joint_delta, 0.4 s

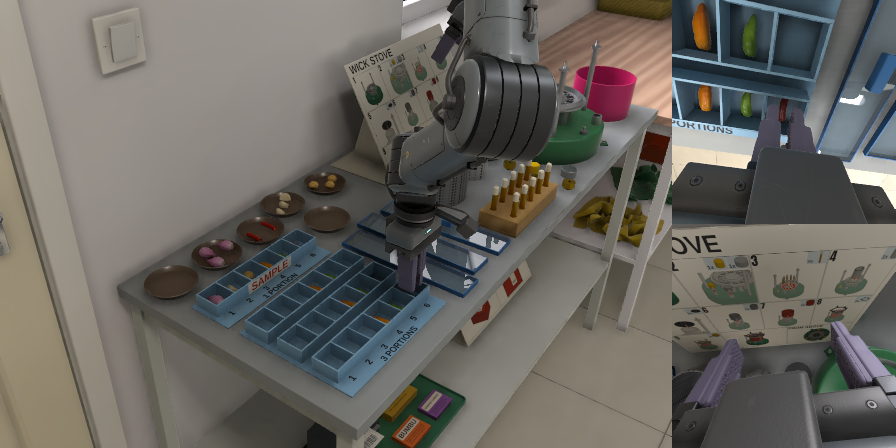R joints 6 64 -40 133 -53 -64 110, 349 -277 255, 48 -7 -87, 8 -99 12, 94. L joints -38 42 -27 112 -19 -56 64, 101 262 42, 0 0 -100, -1 -100 0, 12. Torso joints 628. Base. Camera -356 1075 739, 51 -67 -53, -80 -60 0

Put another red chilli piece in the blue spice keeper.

R500500500500499500501500 L492490561549396462557503 B500500500
